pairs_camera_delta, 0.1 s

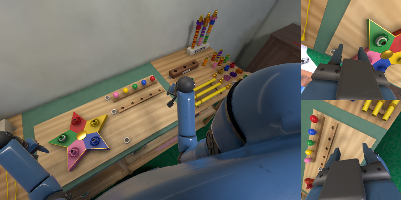R 144 -25 810, -2 18 98, 90 43 -5, 72. L -547 277 682, 0 56 83, 58 -68 46, 49. Base. Camera 1618, 0 -56 -83

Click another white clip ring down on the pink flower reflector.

R: position x=+0 y=+0 z=+0 | L: position x=+0 y=+0 z=+0 rotation rx=+0.0 ry=-0.1 rz=+0.0 | base forward=-1 left=-13 turn_left=+6.5
